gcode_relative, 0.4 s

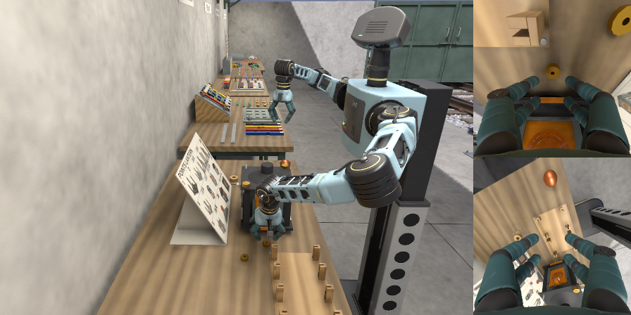R 327 -292 295, 1 0 -100, -93 38 -1, 38, tips 19 -27 131, 19 27 131, -19 27 131, -19 -27 131. L 415 196 37, 0 -34 -94, 100 0 0, 38, tips 19 27 131, 19 -27 131, -19 -26 131, -19 27 131. Base. Camera 492 1059 676, 2 -92 -39, -100 -3 0

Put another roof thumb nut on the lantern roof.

T1 G91 G1 X0.0 Y0.0 Z0.0 A0.0 B0.0 C0.0 S37.6
T2 G91 G1 X0.1 Y0.6 Z-9.5 A0.0 B0.0 C0.0 S27.6
T2 M100 (thumb) 0.0 -6.5 -2.0
T2 M100 (index) 0.0 9.5 -2.5
T2 M100 (middle) 0.0 9.3 -2.6
T2 M100 (ring) 0.0 -8.6 -2.4
